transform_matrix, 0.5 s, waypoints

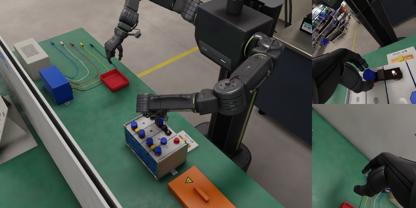R 465 -287 268, 0 0 -100, 100 1 0, 21, tips 13 16 105, 13 62 105, 5 36 62, -8 34 56, -18 33 50. L 461 46 156, 0 -1 -100, 89 45 0, 32, tips 12 -17 104, 20 -61 105, 5 -62 106, -8 -34 55, -18 -33 50. Base. Camera 959 684 1055, -42 -57 -71, -80 60 0
right matrix: -0.009 1.000 -0.001 0.465 1.000 0.009 0.001 -0.287 0.001 -0.001 -1.000 0.268; gripper: 0.021; thumb: 0.013 0.016 0.105; index: 0.013 0.062 0.105; middle: 0.005 0.036 0.062; ring: -0.008 0.034 0.056; little: -0.018 0.033 0.050
left matrix: -0.452 0.892 0.000 0.461 0.892 0.452 -0.009 0.046 -0.008 -0.004 -1.000 0.156; gripper: 0.032; thumb: 0.012 -0.017 0.104; index: 0.020 -0.061 0.105; middle: 0.005 -0.062 0.106; ring: -0.008 -0.034 0.055; little: -0.018 -0.033 0.050
base: 0.000 0.000 0.000

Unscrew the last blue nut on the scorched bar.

right matrix: -0.009 1.000 -0.001 0.465 1.000 0.009 0.000 -0.287 0.000 -0.001 -1.000 0.268; thumb: 0.012 0.016 0.105; index: 0.013 0.062 0.106; ring: -0.009 0.034 0.056
left matrix: -0.447 0.894 0.006 0.462 0.894 0.447 -0.004 0.047 -0.006 0.004 -1.000 0.156; gripper: 0.023; thumb: 0.013 -0.021 0.104; index: 0.020 -0.057 0.105; middle: 0.005 -0.056 0.105; ring: -0.008 -0.034 0.054
